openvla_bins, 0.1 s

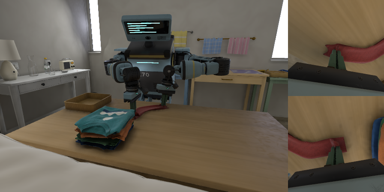R -57 86 888, 3 94 33, -39 32 -86, 3. L 123 50 1026, -12 96 23, -96 -5 -29, 3. Base. Camera 354, 0 -96 -27

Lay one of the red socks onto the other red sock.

128 129 127 128 128 128 31 130 127 128 128 128 128 29 128 128 128
